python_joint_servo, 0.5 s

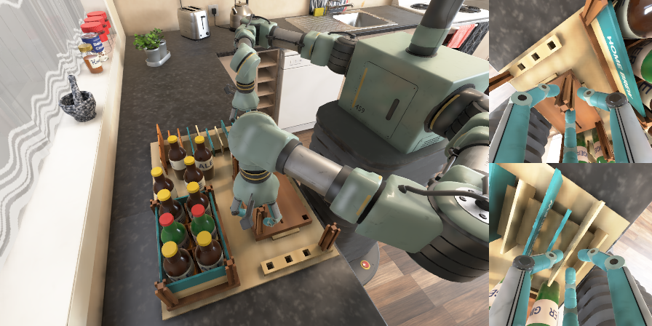R joints 97 61 -95 129 -122 108 38, 382 -280 76, 0 -1 -100, -100 9 0, 28, tips 0 -22 146, 19 11 147, -19 11 147. L joints 99 26 -91 89 -118 115 19, 523 112 131, -5 0 -100, 99 -11 -5, 35, tips 0 20 146, 24 -14 147, -24 -14 147. Torso joints 375. Base. Camera 659 373 607, -26 -64 -72, -92 40 -2
right.servo_j([1.693, 1.066, -1.666, 2.244, -2.124, 1.878, 0.664])
right.gripper.move(0.028)
right.move_thumb(0.000, -0.022, 0.146)
right.move_index(0.019, 0.011, 0.147)
right.move_middle(-0.019, 0.011, 0.147)
left.servo_j([1.730, 0.450, -1.595, 1.556, -2.052, 2.002, 0.338])
left.gripper.move(0.035)
left.move_thumb(0.000, 0.020, 0.146)
left.move_index(0.024, -0.014, 0.147)
left.move_middle(-0.024, -0.014, 0.147)
torso.move(0.375)
base.move(0.000, 0.000, 0.000)

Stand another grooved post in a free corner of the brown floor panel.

right.move_thumb(0.000, -0.022, 0.147)
left.servo_j([1.788, 0.477, -1.573, 1.630, -2.051, 2.025, 0.379])
left.gripper.move(0.016)
left.move_thumb(0.000, 0.010, 0.147)
left.move_index(0.016, -0.010, 0.147)
left.move_middle(-0.015, -0.009, 0.147)
